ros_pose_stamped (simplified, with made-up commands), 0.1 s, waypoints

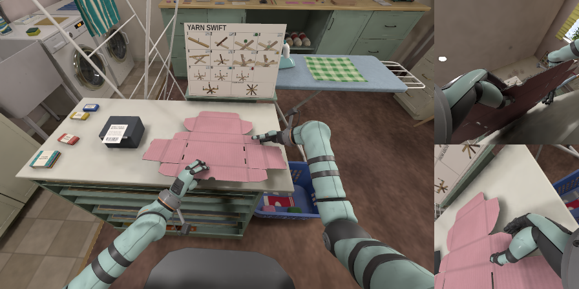R 551 -110 47, -2 98 -22, 59 -17 -79, 55, tips 13 5 105, 18 73 106, 3 73 105. L 381 58 88, 69 -59 -41, -43 12 -90, 0, tips 12 -34 104, 18 -44 105, 3 -46 105. Base. Camera 112 4 552, 62 4 -78, 6 -100 0
right_pose: {position: {x: 0.5508, y: -0.1099, z: 0.0466}, orientation: {x: -0.741, y: -0.248, z: -0.187, w: 0.596}}
right_gripper: {position: 0.0553}
right_thumb: {thumb_x: 0.0127, thumb_y: 0.0054, thumb_z: 0.1047}
right_index: {index_x: 0.0177, index_y: 0.0732, index_z: 0.1057}
right_middle: {middle_x: 0.0035, middle_y: 0.0733, middle_z: 0.1053}
left_pose: {position: {x: 0.3809, y: 0.0584, z: 0.0882}, orientation: {x: -0.422, y: 0.726, z: -0.513, w: 0.179}}
left_gripper: {position: 0.0000}
left_thumb: {thumb_x: 0.0125, thumb_y: -0.0341, thumb_z: 0.1039}
left_index: {index_x: 0.0175, index_y: -0.0444, index_z: 0.1047}
left_middle: {middle_x: 0.0031, middle_y: -0.0457, middle_z: 0.1046}
base: {forward: 0.0000, left: 0.0000, turn_left: 0.000}

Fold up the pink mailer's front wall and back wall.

right_pose: {position: {x: 0.5494, y: -0.0696, z: 0.0465}, orientation: {x: -0.739, y: -0.254, z: -0.195, w: 0.593}}
right_gripper: {position: 0.0556}
right_thumb: {thumb_x: 0.0125, thumb_y: 0.0056, thumb_z: 0.1047}
right_index: {index_x: 0.0177, index_y: 0.0733, index_z: 0.1057}
right_middle: {middle_x: 0.0035, middle_y: 0.0734, middle_z: 0.1053}
left_pose: {position: {x: 0.3801, y: 0.0579, z: 0.0873}, orientation: {x: -0.422, y: 0.725, z: -0.513, w: 0.182}}
left_thumb: {thumb_x: 0.0148, thumb_y: -0.0509, thumb_z: 0.0963}
left_index: {index_x: 0.0165, index_y: -0.0325, index_z: 0.0997}
left_middle: {middle_x: 0.0034, middle_y: -0.0396, middle_z: 0.1028}
base: {forward: 0.0005, left: -0.0006, turn_left: 0.001}
